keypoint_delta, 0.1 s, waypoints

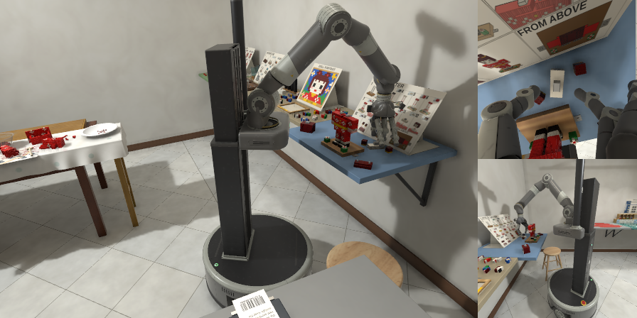R 619 582 1312, 0 100 0, -3 0 -100, 65, tips 0 -45 176, 30 124 157, 0 43 178, -30 122 160. Base. Camera 1427, -3 45 89, 100 7 0

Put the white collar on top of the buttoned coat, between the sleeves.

R499516500500500483502499517t500509500i500499501m500491500r500502498 B501500500
